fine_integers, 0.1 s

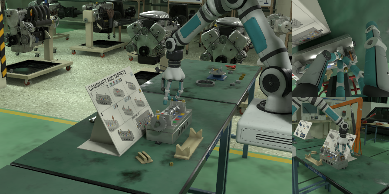R 549 -228 132, 0 0 -100, -95 -31 0, 9, tips 0 -12 146, 96 -31 142, 8 11 146, -7 10 146, -93 -31 144. Base. Camera -54 1502 674, 38 -88 -29, -92 -40 3
54887,-22847,13154,25403,-18472,-56,926,0,-1232,14649,9618,-3150,14224,794,1065,14630,-714,1000,14609,-9299,-3054,14383,0,0,0

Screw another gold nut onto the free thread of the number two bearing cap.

54887,-22897,13259,20888,-23433,67,0,0,-261,14111,9585,-3136,14245,273,327,14138,-303,395,14212,-9261,-3046,14403,3,-8,-1
